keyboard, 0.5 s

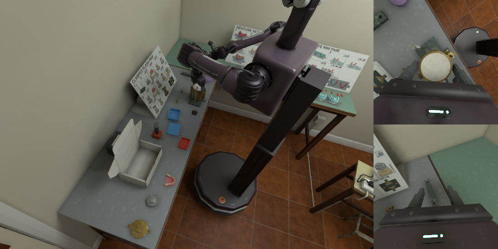R 173 882 1321, -61 64 45, 60 0 80, 59. L 159 928 1069, 17 98 11, 54 0 -84, 89. Base. Camera 1039, 7 78 62, 100 -8 0

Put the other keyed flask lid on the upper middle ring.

L> a26 r53 w1 i1 q6 l1 x40
